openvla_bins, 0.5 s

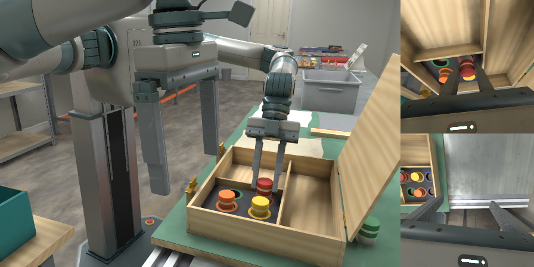R -16 43 432, 7 95 31, -49 30 -82, 128. L 159 129 744, -18 97 -14, 94 12 -31, 39. Base. Camera 447, 1 -94 -35

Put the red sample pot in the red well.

128 128 128 128 128 128 255 128 139 132 128 128 128 70 128 128 128
